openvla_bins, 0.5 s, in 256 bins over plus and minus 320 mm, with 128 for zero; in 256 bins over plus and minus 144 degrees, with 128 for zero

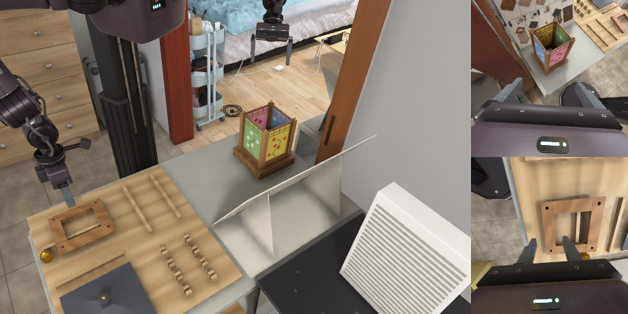R -460 108 948, 3 81 58, 57 46 -68, 52. L 120 -333 1193, -7 100 3, -100 -7 1, 110. Base. Camera 814, 4 -74 -67

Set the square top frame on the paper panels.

129 129 130 128 128 128 121 128 128 128 128 128 128 255 128 128 128
